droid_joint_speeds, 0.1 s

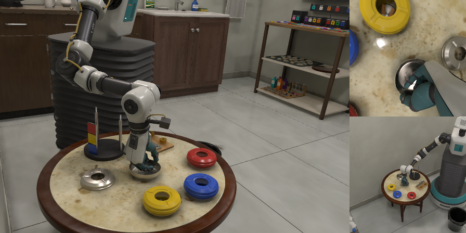R joints 22 43 81 48 -88 103, 464 -474 527, 22 64 -73, -23 -69 -68, 5, tips 15 32 124, 16 61 125, 6 44 74, -10 40 66, -21 39 60. Torso joints 138. Base. Camera 791 -1237 1030, -30 87 -38, 93 35 6

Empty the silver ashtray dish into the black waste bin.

[-0.01, 0.01, 0.09, 0.07, -0.10, 0.33, 0.97, 0.000, 0.000, 0.000, -0.002, 0.011, 0.003, 0.000, 0.000, 0.000, 0.000, 0.000, 0.000, 0.000, 0.000, 0.000, 0.000, 0.000, 0.000, 0.00]
